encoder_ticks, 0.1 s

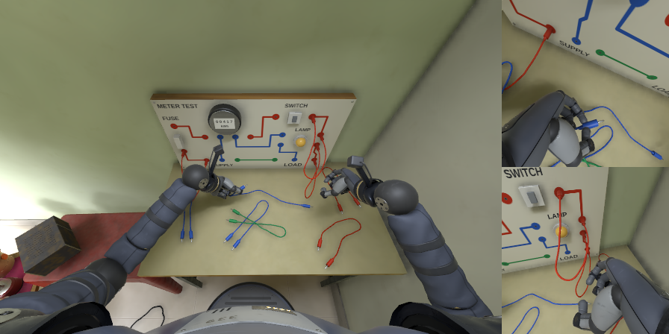R joints -6 37 -1 133 32 -76 71, 446 -230 188, 17 56 -81, 86 -48 -16, 16, tips 17 25 106, 18 69 107, 7 44 74, -10 41 66, -21 39 59. L joints 19 22 -35 105 35 -77 97, 485 37 93, -9 -79 -61, -64 -42 64, 1, tips 17 -34 106, 19 -56 108, 6 -44 63, -10 -42 56, -22 -42 51. Torso joints 749. Base. Head 0 52. Camera 126 0 694, 62 0 -78, 0 -100 0
1978,2468,2033,3565,2411,1182,2853,16,17,25,106,18,69,107,7,44,74,-10,41,66,-21,39,59,2261,2301,1647,3243,2445,1168,3155,1,17,-34,106,19,-56,108,6,-44,63,-10,-42,56,-22,-42,51,749,0,0,2048,2048,2635

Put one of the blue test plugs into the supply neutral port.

1947,2472,2078,3553,2454,1232,2856,17,17,24,106,17,70,108,7,43,74,-10,41,66,-21,39,59,2248,2286,1665,3242,2379,1155,3242,0,18,-42,102,20,-48,104,6,-44,64,-10,-42,56,-22,-42,51,749,0,0,2048,2048,2635
